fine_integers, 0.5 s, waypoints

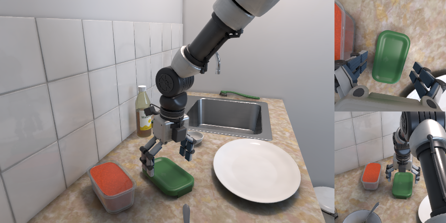R 284 -552 54, 2 -14 -99, -99 -17 0, 120. Camera 533 -18 428, -40 -85 -34, -91 43 -1
28397,-55201,5437,23292,-19639,1591,11995

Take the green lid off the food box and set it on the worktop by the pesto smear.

27832,-53852,11754,23296,-19649,1573,12000
